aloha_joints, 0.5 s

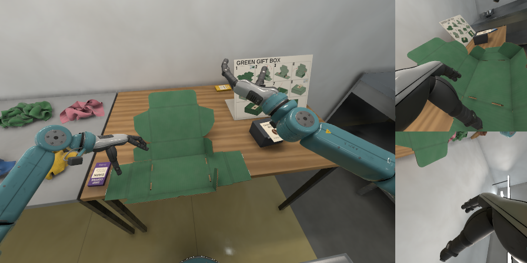R joints 39 56 -42 122 -43 -24 4, 582 -220 1147, 93 -20 29, 18 98 9, 96, tips 15 -12 123, 21 106 124, 4 107 125. L joints 35 36 -23 96 77 -73 -16, 485 171 888, -21 -33 -92, -70 71 -10, 96, tips 16 13 123, 21 -105 124, 4 -106 125. Torso joints 304. Base. Head -8 47. Camera 148 -12 1359, 67 -10 -73, -15 -99 0
[0.603, 0.628, -0.408, 1.675, 1.352, -1.272, -0.275, 1.00, 0.016, 0.013, 0.123, 0.021, -0.105, 0.124, 0.004, -0.106, 0.125, 0.677, 0.977, -0.725, 2.136, -0.755, -0.417, 0.071, 1.00, 0.015, -0.012, 0.123, 0.021, 0.106, 0.124, 0.004, 0.107, 0.125, 0.304, 0.000, 0.000, 0.000, -0.148, 0.820]

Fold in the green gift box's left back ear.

[0.473, 0.641, -0.280, 1.634, 1.401, -1.156, -0.096, 1.00, 0.016, 0.013, 0.122, 0.021, -0.106, 0.124, 0.004, -0.107, 0.126, 0.812, 0.905, -0.816, 2.160, -0.192, -0.754, 0.113, 1.00, 0.015, -0.012, 0.123, 0.021, 0.106, 0.124, 0.004, 0.106, 0.125, 0.304, 0.000, 0.000, 0.000, -0.147, 0.820]
